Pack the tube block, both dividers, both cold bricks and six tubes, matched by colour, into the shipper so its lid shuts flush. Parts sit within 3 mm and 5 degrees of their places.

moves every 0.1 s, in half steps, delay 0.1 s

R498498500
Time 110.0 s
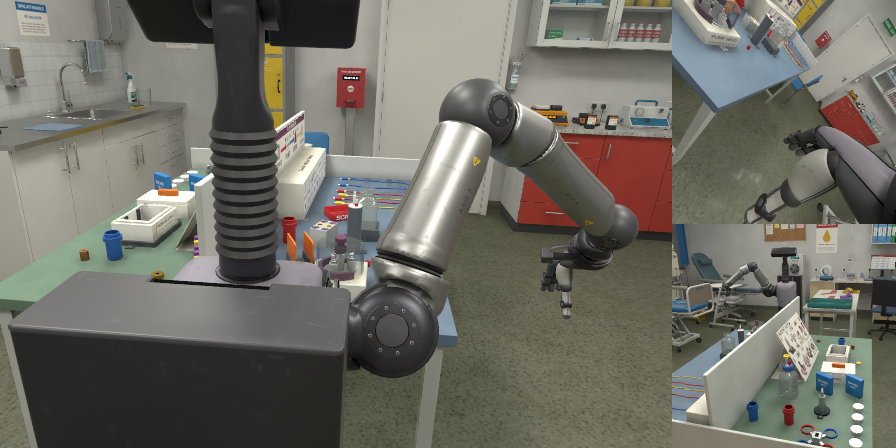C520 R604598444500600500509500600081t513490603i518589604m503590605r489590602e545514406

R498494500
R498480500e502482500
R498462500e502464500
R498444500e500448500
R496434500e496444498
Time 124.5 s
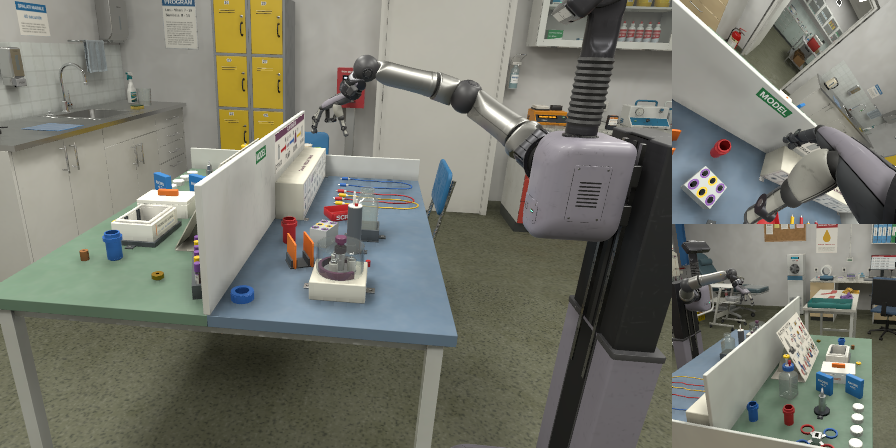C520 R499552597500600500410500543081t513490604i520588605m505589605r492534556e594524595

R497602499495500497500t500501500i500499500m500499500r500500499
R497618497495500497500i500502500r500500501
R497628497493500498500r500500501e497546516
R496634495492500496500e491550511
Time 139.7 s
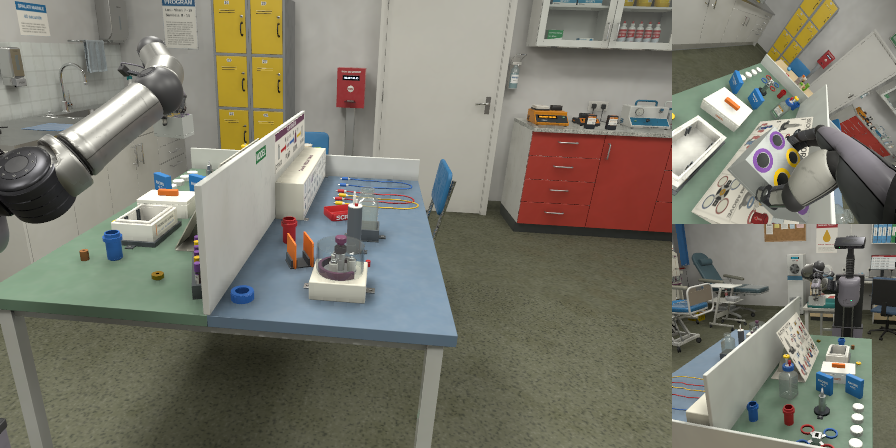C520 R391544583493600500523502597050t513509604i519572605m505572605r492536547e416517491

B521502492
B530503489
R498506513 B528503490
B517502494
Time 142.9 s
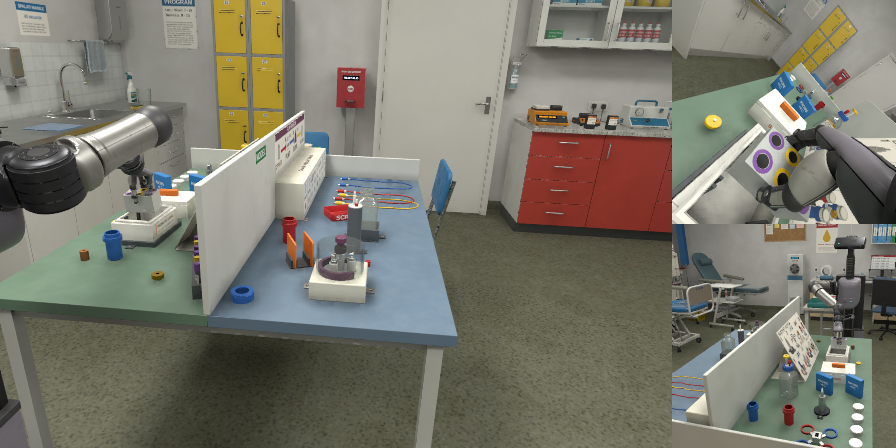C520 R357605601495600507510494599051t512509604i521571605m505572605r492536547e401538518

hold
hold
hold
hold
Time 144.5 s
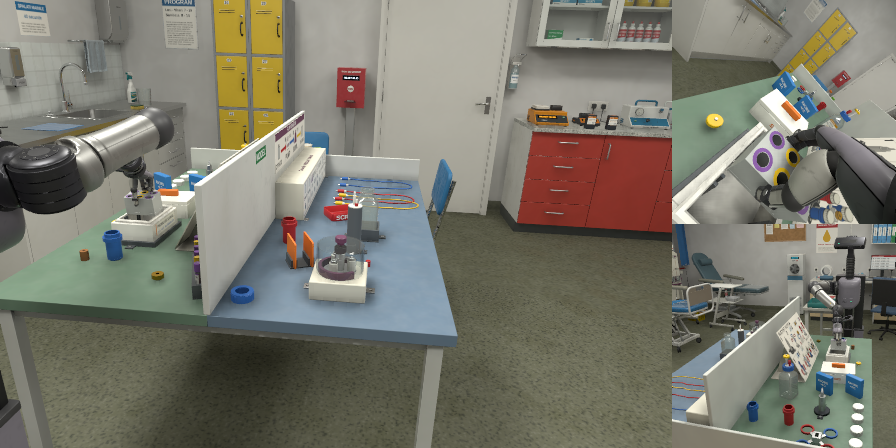C520 R357607601493599508509492599051t514509604i520572605m505572605r492536547e402539518

R498506492
R497506490
R498504494494500500500
R497502499490500501500
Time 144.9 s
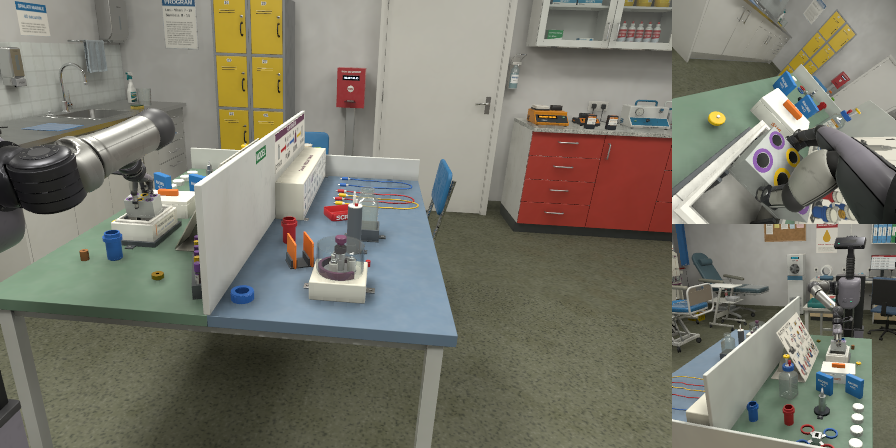C520 R357609600493599509509492599050t513509604i520572605m505572605r492536547e402540518

R497504503485500500500
R497506503484500501500
R499506504484500501500
R499506503486500502500
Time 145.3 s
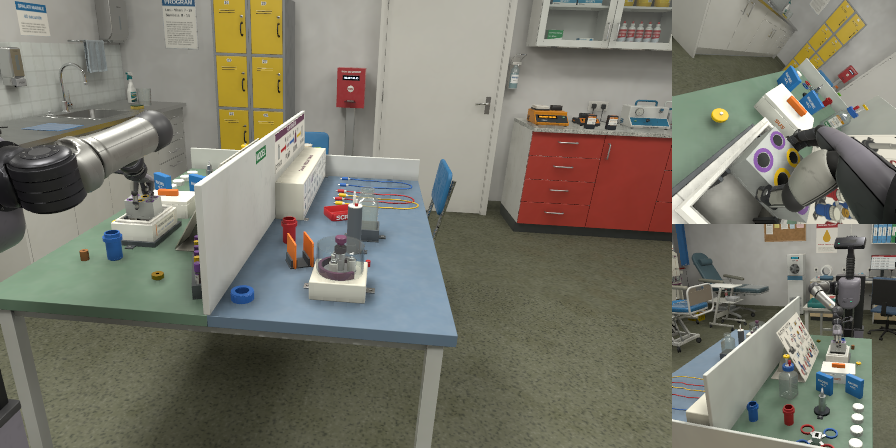C520 R357610601493600501509499600050t513509604i519572605m505572605r492536547e400541519

R499508503490500501500
R499510503492500500500
R497512503
R498512501
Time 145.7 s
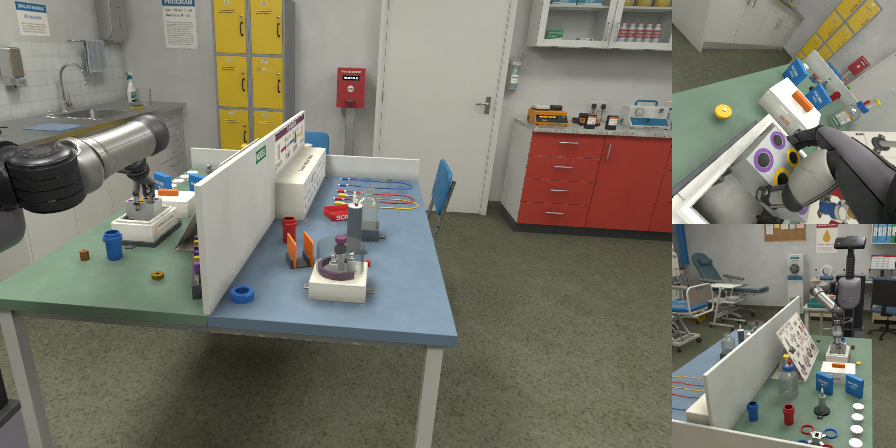C520 R357612602492599494509507599050t513509604i519572605m505572605r492536547e397545520

R498512501
R500510500
R500512500
R499512498
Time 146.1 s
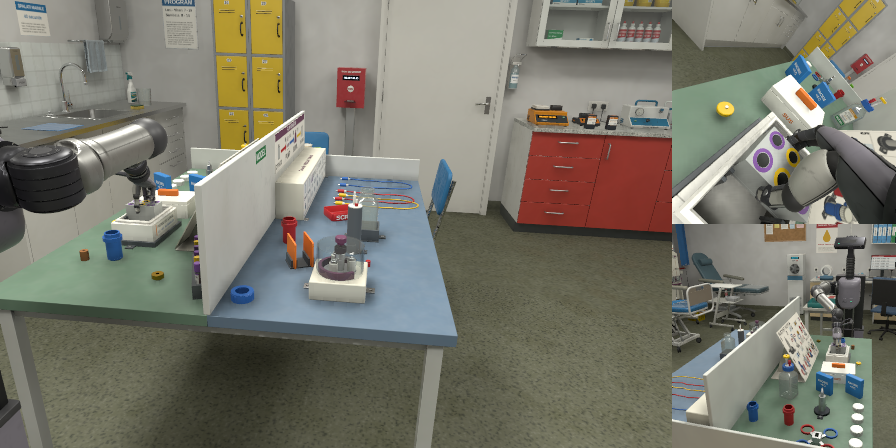C520 R357615602492599493509508599050t513509604i520572605m505572605r492536547e397546520

R497512499
R497512499
R497512499
R499512498
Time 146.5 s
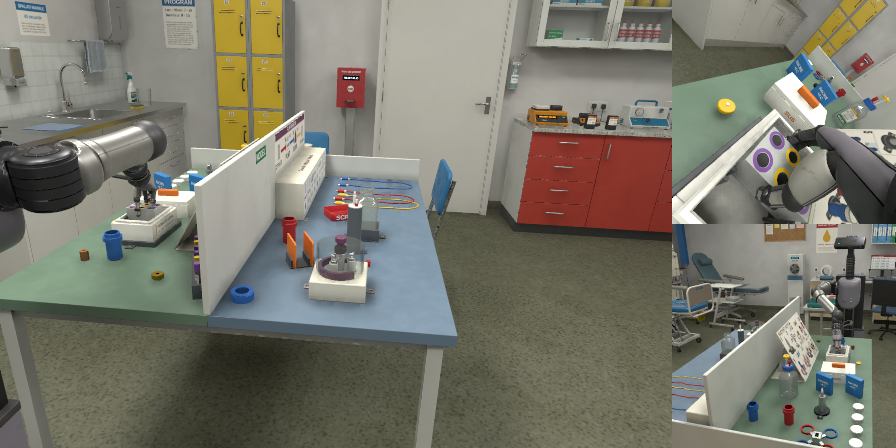C520 R357617602492599493509508599050t513509604i520572605m505572605r492536547e396547521

R499512498
R499512498
R499512498
R497512499
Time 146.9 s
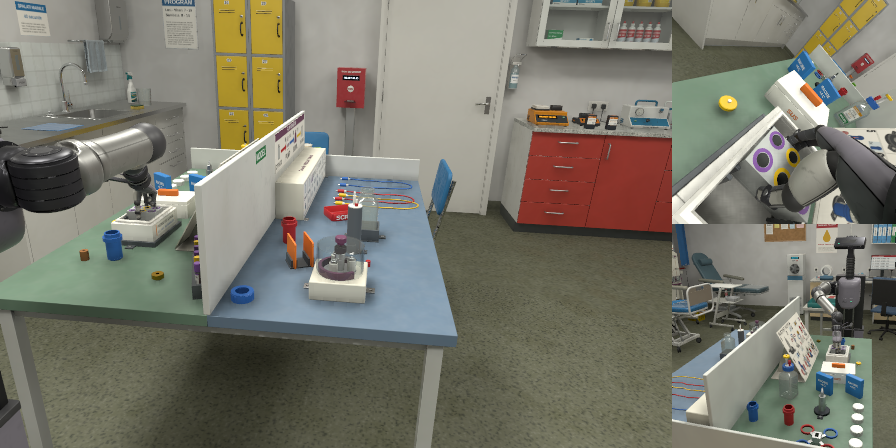C520 R357620602492599493509508599050t513509604i520572605m505572605r492536547e395549521

R497512499
R497510499
R499506498
hold
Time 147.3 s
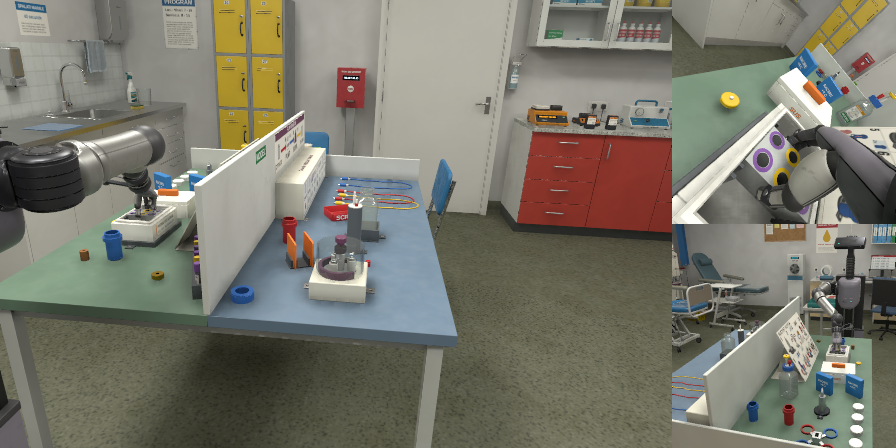C520 R357622602492599493509508599050t513509604i520572605m505572605r492536547e395550521

R499500498
Rt500530493i500484498
hold
Rt500526495i500486499m500487498
Rt500511499i499494500m500495499
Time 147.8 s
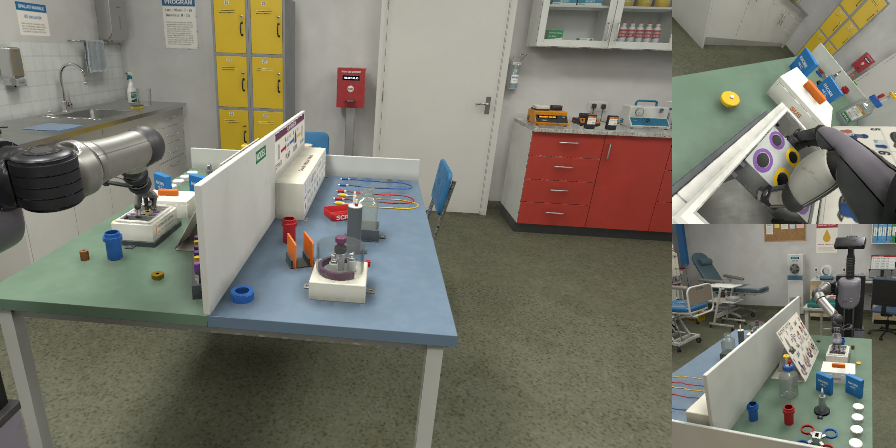C520 R357622602492599493509508599051t513508604i520572605m505572605r492536547e395550521

R497498499t500499500i499501500m500501500
Rt500498500i499502500m500502500
Rt500498500i500503500m500503500
R499496498t500497500i500504500m500504500
R499494498t500489500i500509500m500509500r500499503
R499484498t500491500i500507500m500506500r500499504
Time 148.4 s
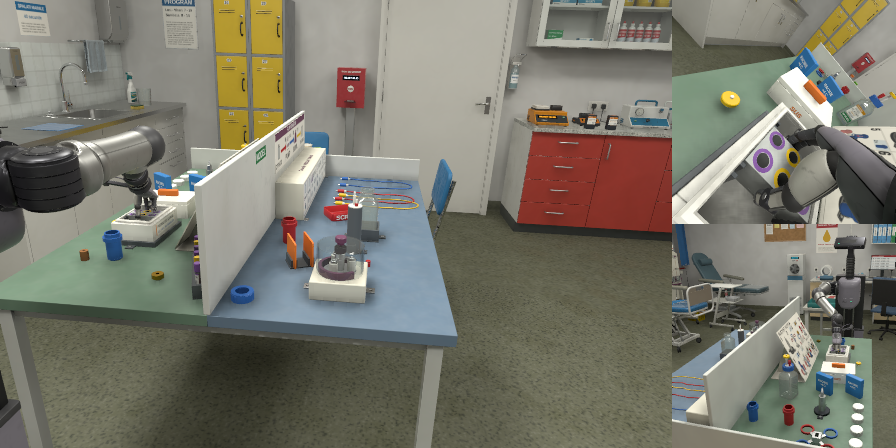C520 R357622602492599493509508599057t513505604i520575605m505575605r492536547e395550521

R497470499t500495500i500503500m500503500r500500506e510492497
R497456499r500499505
R499448498r500499504
R499458496t500501500r500499503
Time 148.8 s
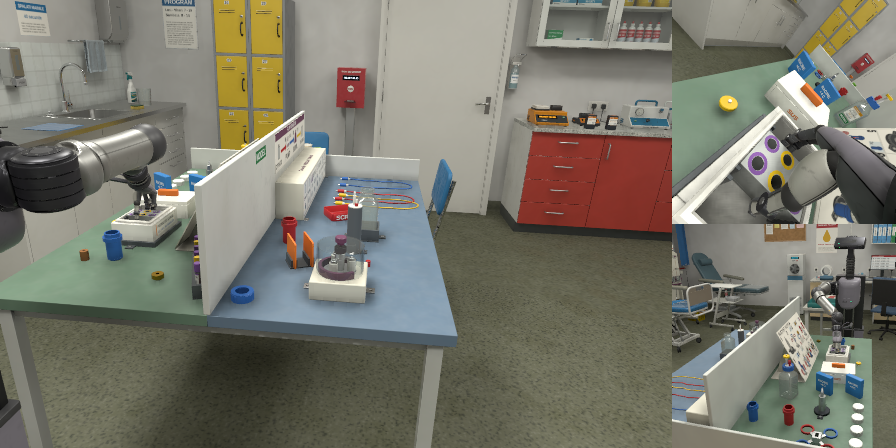C520 R357617602492599493509508599071t512498604i520581605m505581605r492534553e397547521

hold
hold
hold
hold
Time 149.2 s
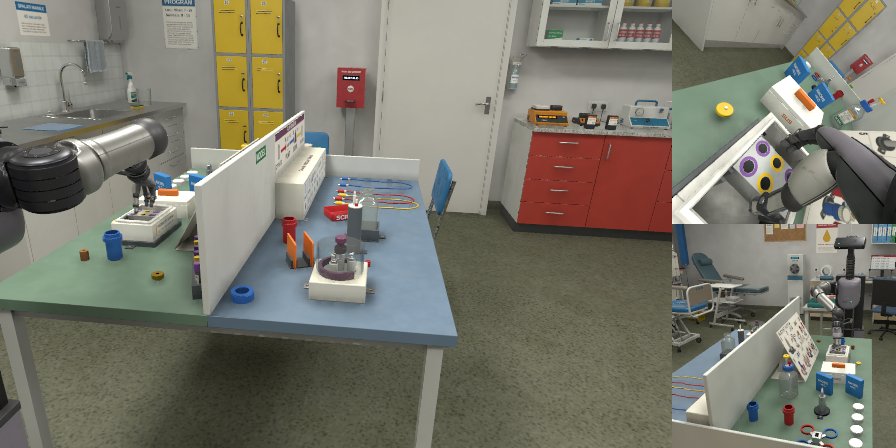C520 R357613602492599493509508599070t512498604i520580605m505581605r492534555e397545520

hold
R507478496500502500500t500507500i500494500m500494500
R518458490500504500500t500512500i500489500m500488500
R533432484501508502500t500512500i500489500m500488500
R542418479501510502500t500511500i500489500m500488500
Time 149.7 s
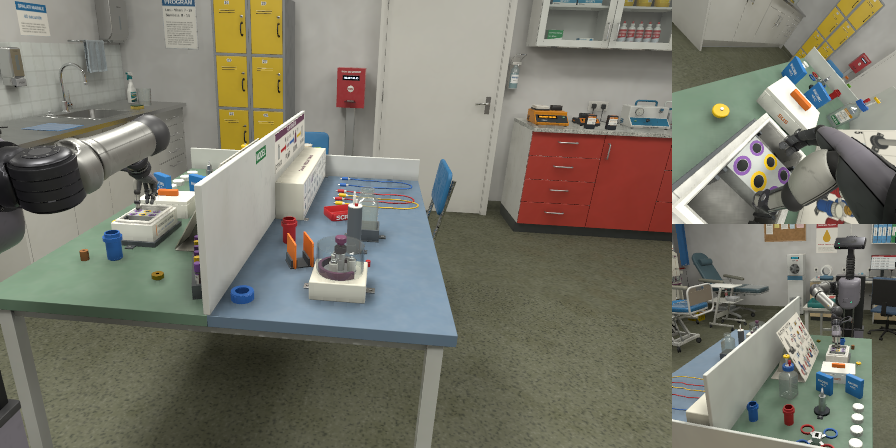C520 R360608601492599493511508599051t513508605i520571606m505571605r492534555e400541519

R553402475503512501500t500501500i501500500m500499500e557444468
R559396473503514501500t500508499i500496499m500496499r500500499e558446463
R564392472503516501500t500501500i500496500m500496500r500500501e557448459
R566396469501518502500t500504500i500495500e552450457
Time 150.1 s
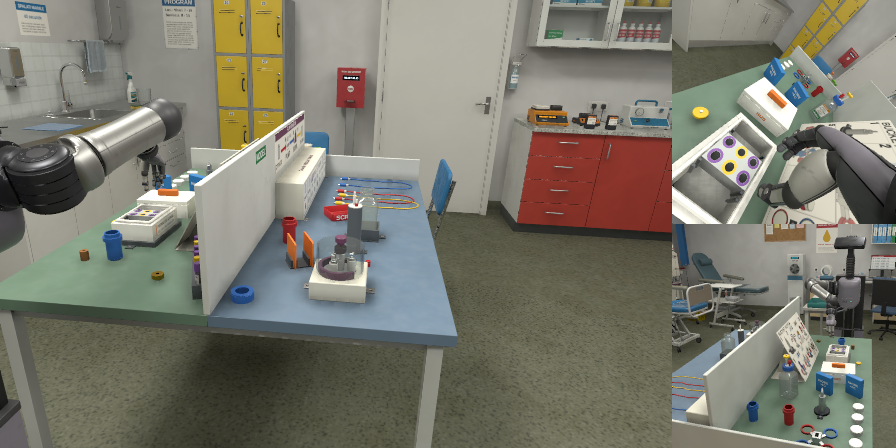C520 R370591597490599496519506598039t513515604i520566605m505565605r492534555e410532513

R566402469501518502500t500500501i500498500m500499500r500500501e547456456
R566410469501520502500t501512498i500495499m500496498r500500499e543462457
R568418469501520502500t500502500i500498500m500499500r500500499
R570424468501520502500t500508498i500495499m500495499r500500499
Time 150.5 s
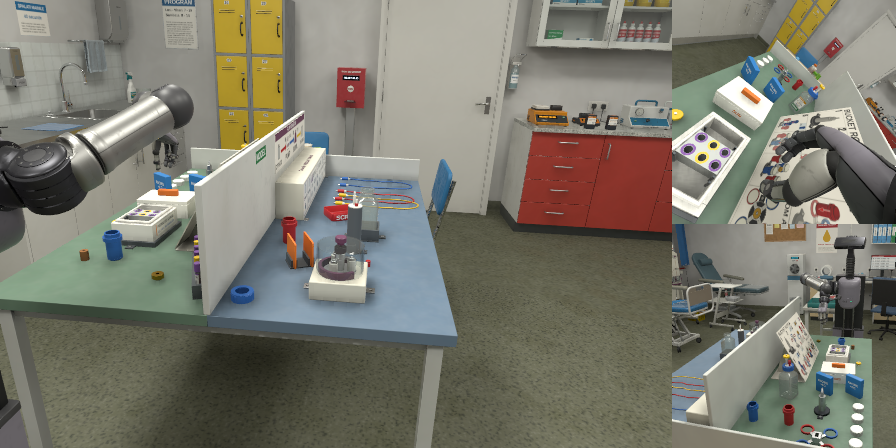C520 R382574592488599498531506595028t513521604i520561605m505561604r492534555e418524505

R572428469500518500500t500496501i500501501m500501501r500500501
R572434469502518499500
R574438469502520499500t500496501
R575442466503520501500e536492455
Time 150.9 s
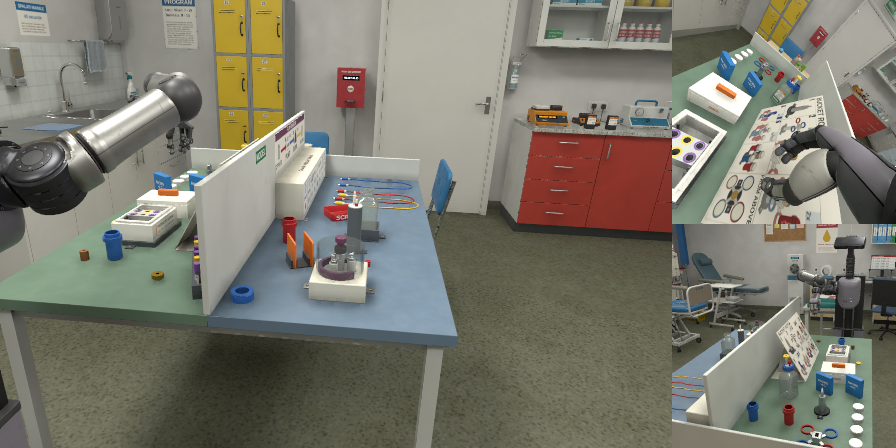C520 R394564587487599500540505592031t513518605i520562606m505561605r492534556e423521499

R577446466503520501500e537498457
R579452465503520501500
R583458464503520501500
R585462463502520499500
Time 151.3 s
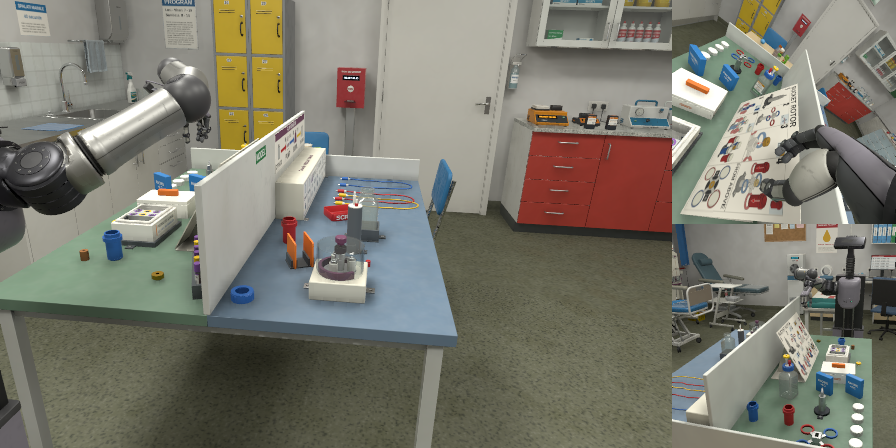C520 R410554581486599504552504585032t513517605i520562606m505562605r492534556e431520489

R587468463502522499500
R585474465502522499500
R587480465503522501500
R589484464503520501500e529520464
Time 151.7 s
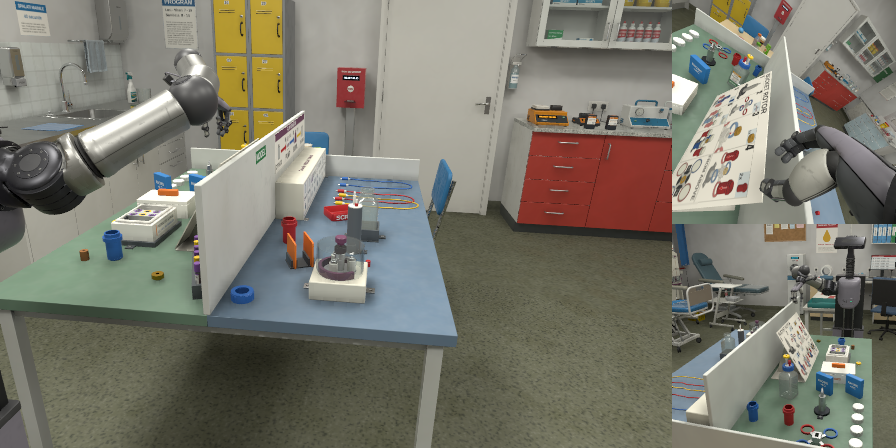C520 R423550576487599506561503579032t513517605i520562606m505562605r492534556e435520483

R589490462503520501500
R589496462502520499500
R589500462502520499500
R587504463502520499500
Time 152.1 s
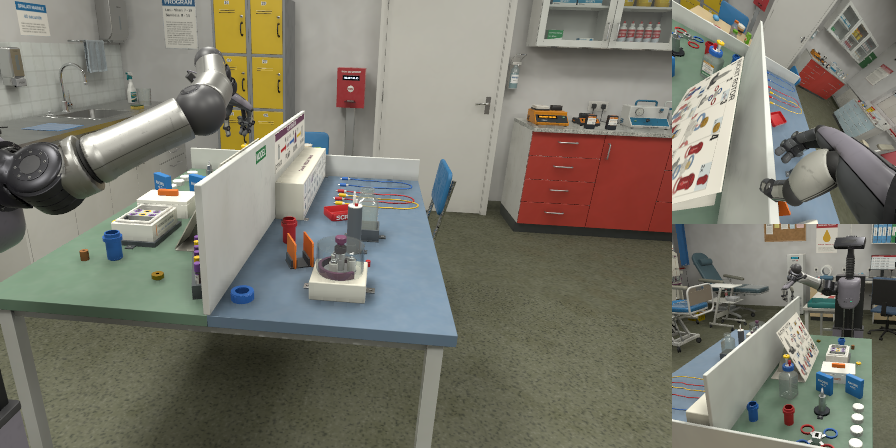C520 R441549569487599510572503570032t513517605i520562606m505562605r492534556e441524475

R585512465502520499500
R582516466502520499500
R576522468502518499500
R568526470502516499500
